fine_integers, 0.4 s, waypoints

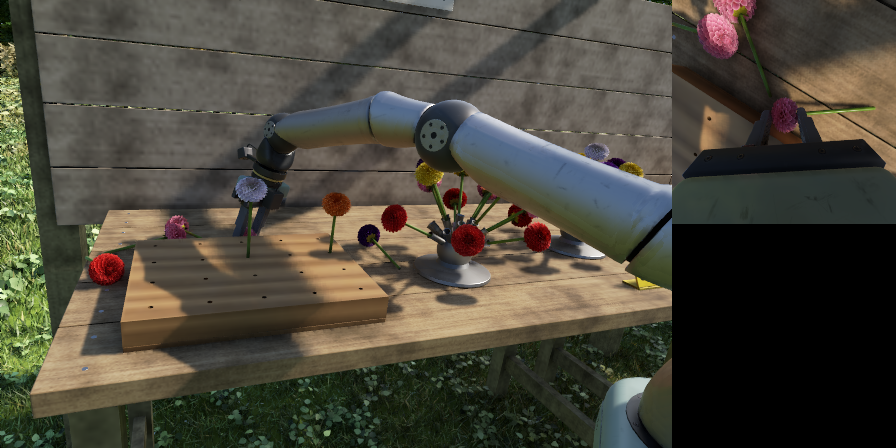R 809 -119 35, 27 15 -95, -5 -98 -17, 37. Base. Camera 205 537 349, 49 -82 -30, -84 -53 8
80940,-11948,3463,-29527,1082,-3946,3730,0,0,0

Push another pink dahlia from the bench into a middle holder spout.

80956,-11950,6280,-29530,1084,-3960,3345,-5,-3,-2
